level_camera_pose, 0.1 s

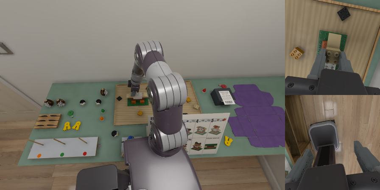R 389 629 -178, 0 100 0, 16 0 -99, 94. L -66 749 508, -21 98 0, -4 -1 100, 31. Base. Head 81 57. Camera 868, 0 84 55, 100 0 0
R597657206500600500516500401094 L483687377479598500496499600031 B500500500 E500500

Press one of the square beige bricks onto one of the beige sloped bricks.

R597657205 L483688377479598500496500600021 E499500
